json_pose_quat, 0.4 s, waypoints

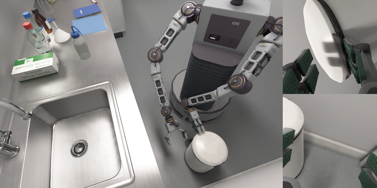R 690 -13 434, 54 65 -53, 76 -65 -1, 112. L 512 103 381, 61 70 -36, -24 -27 -93, 55. Camera 1086 -17 1529, -48 -32 -82, -47 88 -6
{"right": {"position": [0.690, -0.013, 0.434], "rotation": [0.208, -0.796, -0.364, -0.436], "gripper": 0.112}, "left": {"position": [0.512, 0.103, 0.381], "rotation": [0.532, -0.771, 0.290, -0.199], "gripper": 0.055}}

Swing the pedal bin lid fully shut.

{"right": {"position": [0.690, -0.012, 0.434]}, "left": {"position": [0.489, 0.074, 0.375], "rotation": [0.530, -0.771, 0.293, -0.198], "gripper": 0.095}}
